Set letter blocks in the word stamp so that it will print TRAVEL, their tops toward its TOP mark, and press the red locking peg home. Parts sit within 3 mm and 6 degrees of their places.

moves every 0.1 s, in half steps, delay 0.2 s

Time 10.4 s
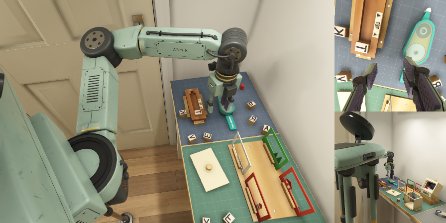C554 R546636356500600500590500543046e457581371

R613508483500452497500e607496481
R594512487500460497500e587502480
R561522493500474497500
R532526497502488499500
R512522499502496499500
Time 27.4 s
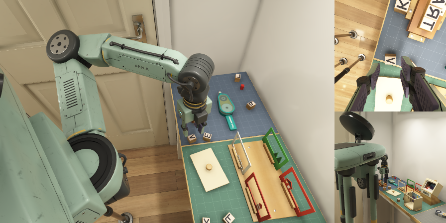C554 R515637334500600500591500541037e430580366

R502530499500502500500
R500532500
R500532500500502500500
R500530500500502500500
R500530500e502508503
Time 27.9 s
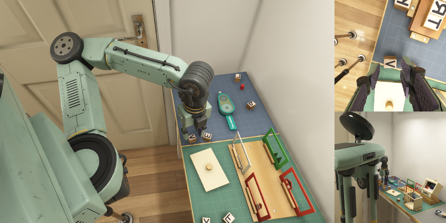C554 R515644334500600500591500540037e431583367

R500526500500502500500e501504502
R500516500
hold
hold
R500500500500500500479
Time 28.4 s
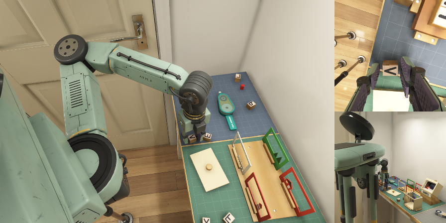C554 R515650334500600500592500539037e431585368

R500500500
hold
hold
hold
hold
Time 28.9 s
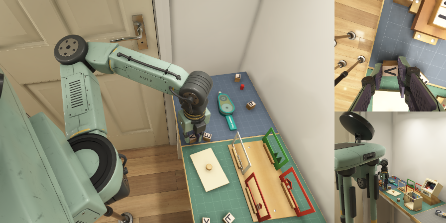C554 R515650334500600500592500539025e431585368

hold
hold
R500472500
R501442504
R503420525500506503500e493472490
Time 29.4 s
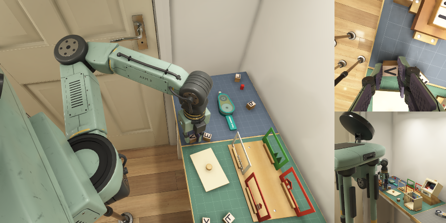C554 R515649334500600500592500539025e431584368

R508420553499512506500e501476492
R515446587497518510500e511494502
R521478613495522511500e525512511
R524498627496526512500e533516516
R523506626499526513500e540514515
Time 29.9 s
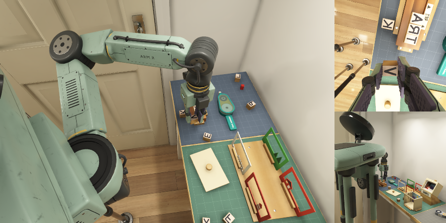C554 R518633351495600498596506528025e433582367

R519520609503522510500
R514534586503518508500
R509542550
R504540519501504502500
R501526504
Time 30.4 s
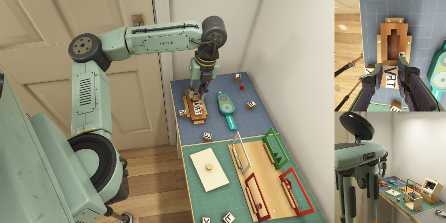C554 R522639375486599498598514511025e441587371

hold
hold
hold
R499502498
R500506497
R499510496
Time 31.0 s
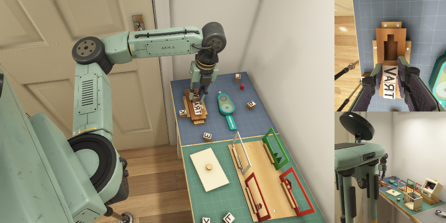C554 R522643375486599499598514511025e441589371

R499512496e497498500
R500508497500500497500
R502504499
R499504498501500487500
R496506498503500476500
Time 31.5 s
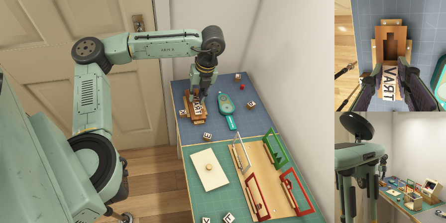C554 R522645375487599499599513511025e440589371

R496506498503500476500
R499508498
R500508500
R500508497
R500506497
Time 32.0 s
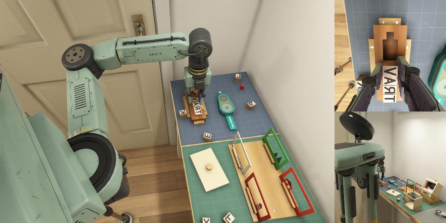C554 R521646374500600500599500511025e432594370

R502504499
hold
hold
R500502500500500500510
R500502500500500500509
hold
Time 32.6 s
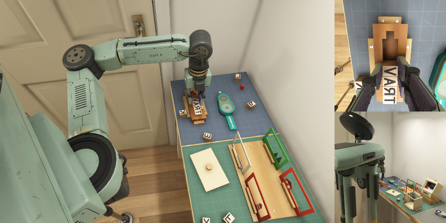C554 R521647374500600500599500511025e432594370

hold
hold
hold
R500470497500502500512
R502444489500504500500e504468495
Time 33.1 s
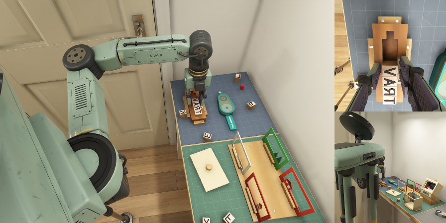C554 R521647374500600500599500511034e432594370

R510442449502520499500e512468496
R521462405500536500500e523476501
R526482378500546500500e536486506
R526494374498550501500e549492510
R523506383498546501500e553502512
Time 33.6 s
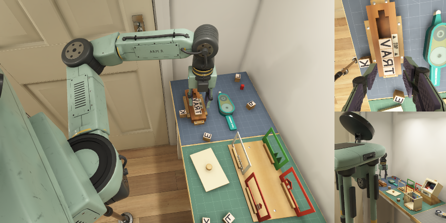C554 R525636357500600501599500489046e436588370

R520512400498540501500e551502510
R513522435497526500500
R506526464497514500500
R502520489
R500508497
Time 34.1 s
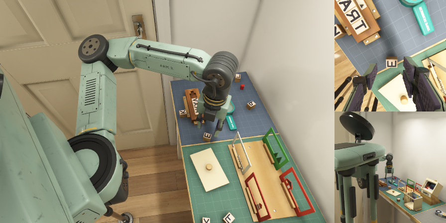C554 R529640336500600500592500460046e447589372

hold
hold
R500522500500498500500
R500542500500494500493
R500548500500494500500e500516503
R500536500502496499500
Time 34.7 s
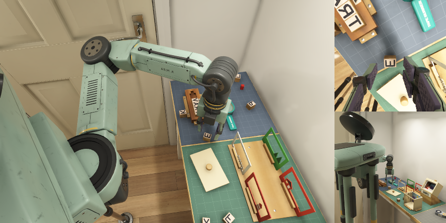C554 R529644335500600500592500461046e447592373

R497518500
R500506500
hold
R500500500500500500477
hold
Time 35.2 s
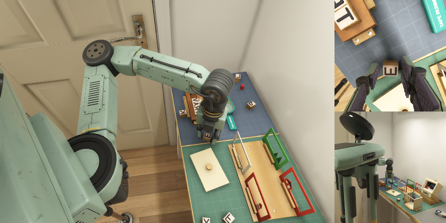C554 R529650335500600500593500463039e447593373

hold
hold
hold
hold
hold
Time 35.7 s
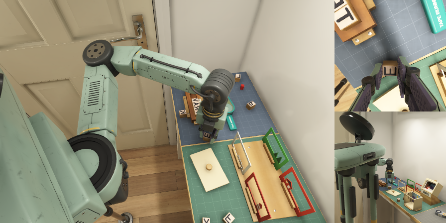C554 R529650335500600500593500463025e447593373

hold
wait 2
R500470500
R499440506500498500500
R496420530500490503500e490460490
R491422560502480506500e481456487
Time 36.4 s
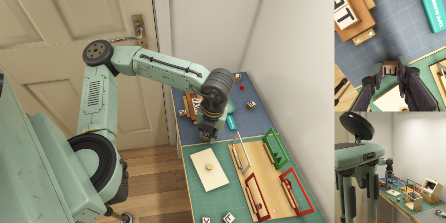C554 R529646335500600500593500463025e446591373

R485448596501470509500e475472489
R481478622503464510500e474486491
R479498633504460512500e481492494
R478504635504460512500e492492496
R480518617503464510500e498504501
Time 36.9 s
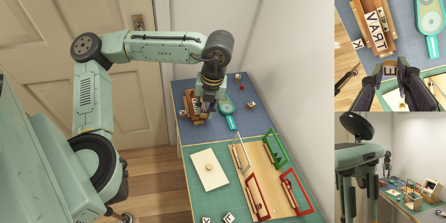C554 R526633357494600500599506486025e441585370

R485534594503472508500e502508503
R492544555503484505500e503516505
R498542521502494503500
R500528503
hold
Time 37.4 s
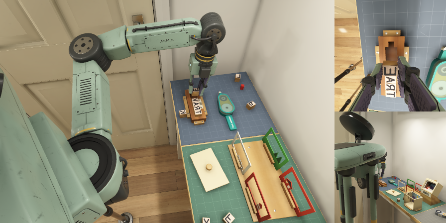C554 R522640380486599499599514510025e441588371

hold
hold
R500502500
R499506498
R499510496
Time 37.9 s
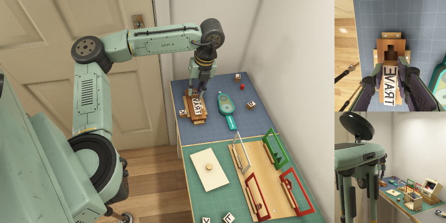C554 R522642380486599499598514511025e441588371

R499512496
R500510497
R502504499500500497500
R500502497501500487500
R496504498503500476500
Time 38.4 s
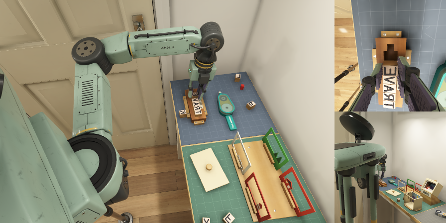C554 R522645380487599499599513511025e440590371

R496506498503500476500
R497508500
R499508498
R500508497e500498500
R500506497e497498500
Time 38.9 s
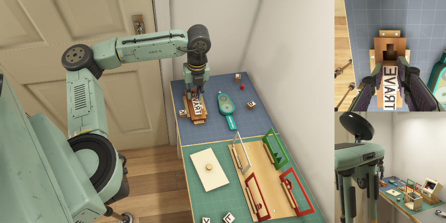C554 R521646379500600501599500511025e431594370

R500504500e497500500
hold
hold
hold
R500502500500500500510
R500502500500500500509
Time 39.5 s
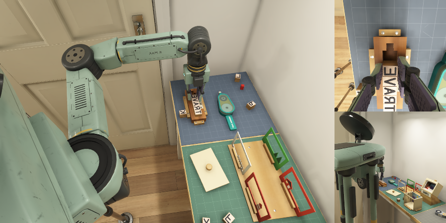C554 R521647379500600501599500511025e431594370

hold
hold
hold
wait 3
R501474502500500500512
R508450504500494500500
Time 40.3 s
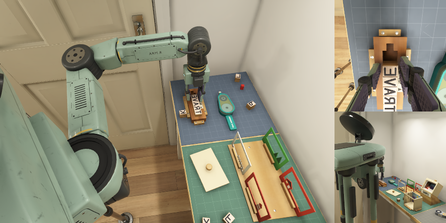C554 R521647379500600501599500511034e431594370

R538444522500474500500e542466504
R574460543500454500500e579464511
R597480557500440500500e602476513
R604492561500434500500e615484509
R606500562500430500500e617492503
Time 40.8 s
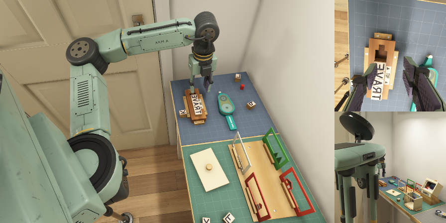C554 R531637385500600500595500533046e446587372

R606500562502432499500e620498496
R606502562502432499500e624504488
R606502562503432498500e631510481
R593508555504440499500e622512472
R577514546504452499500e609516467
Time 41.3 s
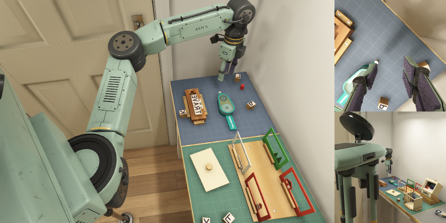C554 R559636401499600498558502581046e479587370

R549522531503468498500e570516477
R523528515502484499500
R507522507
R504510502502498499500
hold
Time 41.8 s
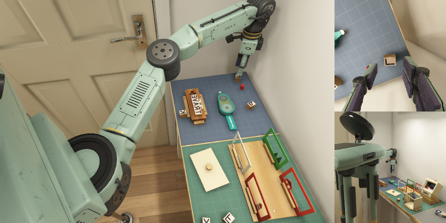C554 R573641409500600499530501595046e496591364

hold
R497520500
R498542497500498500493
R498548497500496500500
R498536497
